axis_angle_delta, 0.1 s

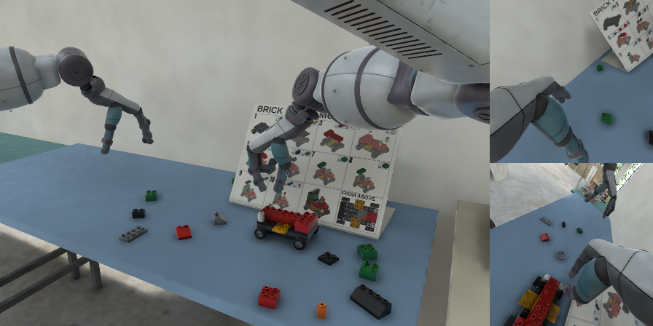R 611 -45 111, 2 -6 -100, -9 99 -6, 7, tips 21 38 153, 24 78 155, 9 54 91. L 558 403 164, -1 1 -100, -99 10 1, 119, tips 21 14 152, 30 -130 154, 6 -130 154. Base. Camera -119 -468 447, 79 53 -31, 56 -83 -1

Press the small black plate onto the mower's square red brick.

right position: 0.0 0.0 0.3; rotation: -0.14 0.99 -0.07 0.2; gripper: 0.7; thumb: 0.1 -0.1 0.0; index: 0.0 0.0 0.0; middle: 0.0 0.0 0.1
left position: 0.0 0.0 -0.1; thumb: 0.0 0.0 0.0
base: 0.0 0.0 0.0
